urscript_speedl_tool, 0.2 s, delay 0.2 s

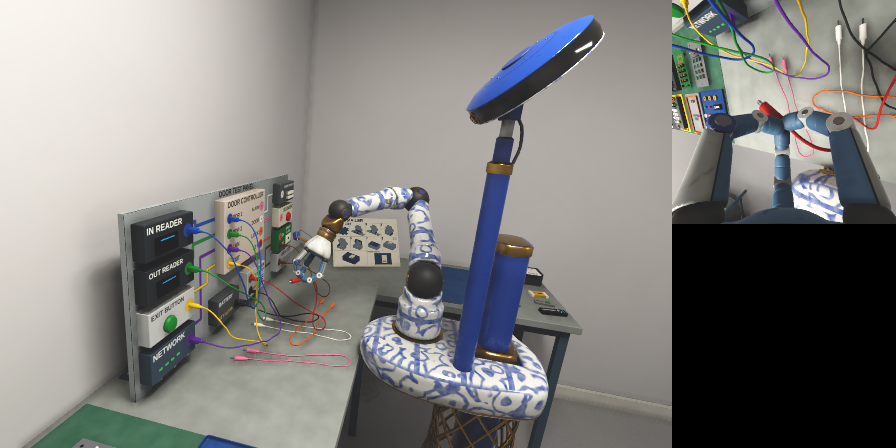R -75 443 1034, -42 84 -34, 67 54 51, 0, tips 0 -8 130, 8 1 134, -8 2 134. Base. Camera 663, 2 24 97, 100 -8 0

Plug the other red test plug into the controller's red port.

speedl(in_tool([0.257, 0.049, -0.085, 0.02, 0.48, 0.71]), a=5)
rq_move(234)
set_thumb([0.000, 0.000, 0.000])
set_index([0.000, 0.000, 0.000])
set_middle([0.000, 0.000, 0.000])
set_base([0.000, 0.000, 0.00])
